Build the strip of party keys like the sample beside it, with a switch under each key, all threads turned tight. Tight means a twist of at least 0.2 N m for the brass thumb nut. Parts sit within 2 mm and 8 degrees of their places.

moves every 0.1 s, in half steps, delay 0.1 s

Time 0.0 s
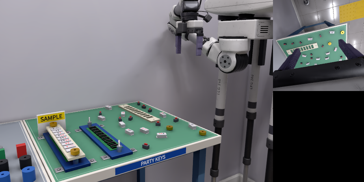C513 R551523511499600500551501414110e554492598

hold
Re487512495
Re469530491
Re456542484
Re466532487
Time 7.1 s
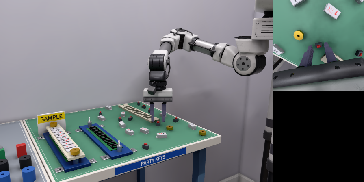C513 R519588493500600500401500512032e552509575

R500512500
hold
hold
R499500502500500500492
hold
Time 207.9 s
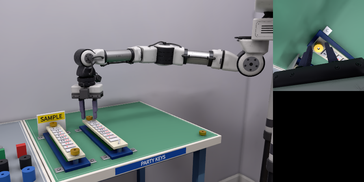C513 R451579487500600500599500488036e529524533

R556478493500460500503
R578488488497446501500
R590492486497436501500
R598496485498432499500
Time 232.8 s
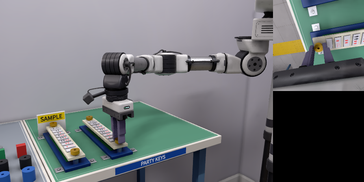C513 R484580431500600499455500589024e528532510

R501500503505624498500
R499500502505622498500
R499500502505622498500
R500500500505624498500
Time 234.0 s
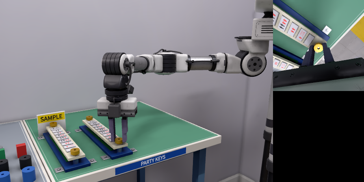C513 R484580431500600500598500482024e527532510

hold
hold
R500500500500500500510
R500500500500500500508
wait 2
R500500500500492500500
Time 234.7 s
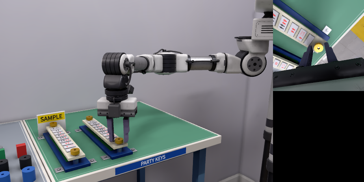C513 R484580431500600500598500482034e527532510

R500500500498450499500
R500500500498406499500
R500500500497382501500
R500500500497378501500
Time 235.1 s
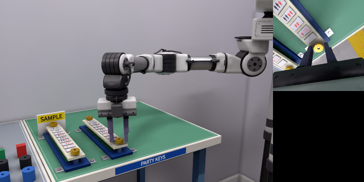C513 R484580431500600500599500516032e528532510

R500500500497376501500
R500500500497376501500
R500500500496376500500
R500500500496378500500
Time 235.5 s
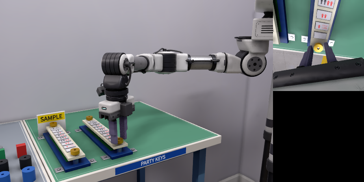C513 R484580431500600500550500586032e528531510

R500500500497378501500
R500500500497376501500e499518497
R500500500497376501500
R500502500496378500500
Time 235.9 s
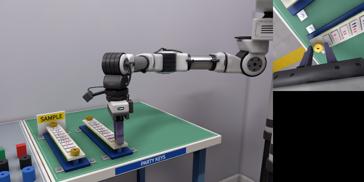C513 R484580431500600500465500594032e528532510

R500498500497378501500
R500500500497376501500
R500500500497376501500
R500500500497376501500
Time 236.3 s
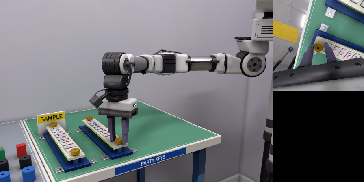C513 R484580431500600500405500532032e528532510

R500500500497378501500
R500500500496378498500
R500500500496378498500
R500500500497376501500
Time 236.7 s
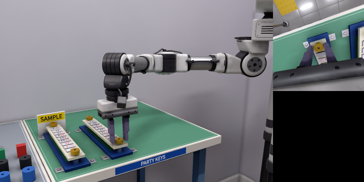C513 R484580431500600500415500447032e528531510

R501500498497376501500
R500500500497376501500
R500500500496378500500
R500500500496378500500
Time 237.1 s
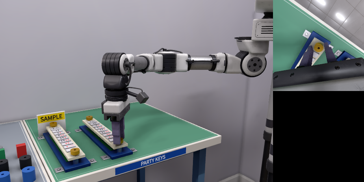C513 R484580431500600500488500401032e528531510

R500500500497376501500e499506497
R500500500497384501468
R500500500498426499500
R500500500500472500500
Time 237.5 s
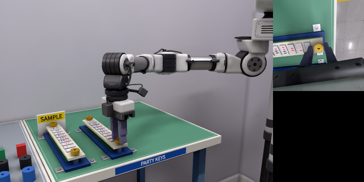C513 R484580431500600500568500426032e527532510

hold
hold
R500500500500500500500
R500500500500508500500
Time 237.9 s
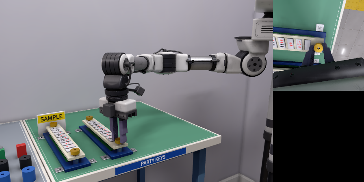C513 R484580431500600500576500435024e528531510

R498500499502548501500
R498500499503594499500
R498500499503618499500
R499500502504624500500
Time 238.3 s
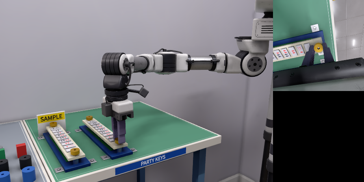C513 R484580431501600500542500409024e528531510

R499500502504624500500
R499500502504624500500e498506499
R499500502504624500500
R499500502504624500500
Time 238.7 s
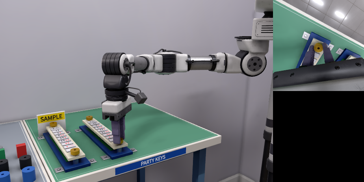C513 R484580431500600499456499410024e527532510

R499500502505624498500
R499500502505624498500
R499500502505624498500
R499500502505622498500e500504496
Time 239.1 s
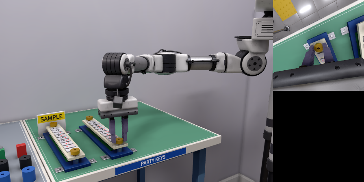C513 R484580431499600499402499478024e527532510

R499500502504622497500
R499500502504624497500
R499500502504624497500
R501500503504624497500
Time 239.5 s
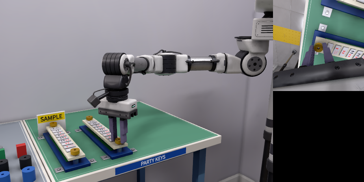C513 R484580431500600500421500562024e527533510

R501500503503624499500
R501500503504622500500
R501500503505622498500
R501500503505624498500
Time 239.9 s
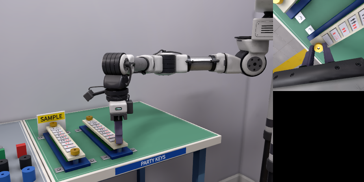C513 R484580431499600499497501600024e527532510

R500500500505624498500
R500500500505624498500
R500500500505624498500
R500500500504624497500
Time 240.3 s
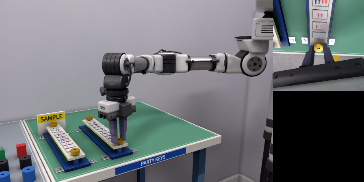C513 R484580431499600499576501565024e527532510

R500500500504622497500
R500500500504614497500
R500500500503574499500
R500500500501530498500
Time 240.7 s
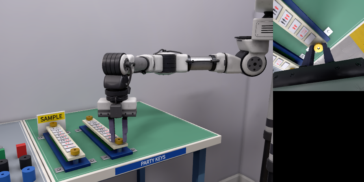C513 R484580431500600500599500488024e527532510

hold
hold
R500500500500500500510
R500500500500500500508
Re500526491
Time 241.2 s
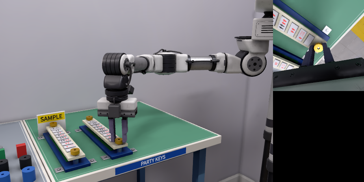C513 R484581431499600500598501482024e527532510

R500500500
R500502500501492498500
R500500500500454500500
R500500500497410501500
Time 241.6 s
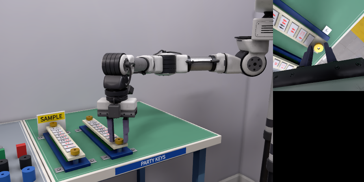C513 R484581431500600500599500484032e527533510

R500500500497388501500
R500500500497384501500
R501500498497384501500
R500500500497384501500
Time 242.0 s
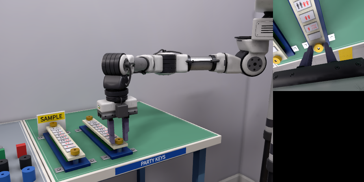C513 R484581431500600500585500553032e528532510

R500500500497384501500
R500500500498384499500
R500500500498384499500
R500500500496384500500
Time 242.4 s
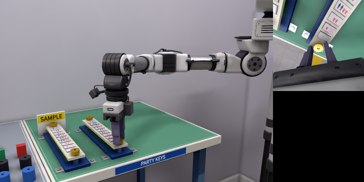C513 R484581431500600500518500598032e527531510

R500500500496384500500e499516502
R500500500497382501500
R500500500497382501500
R500498500497384501500
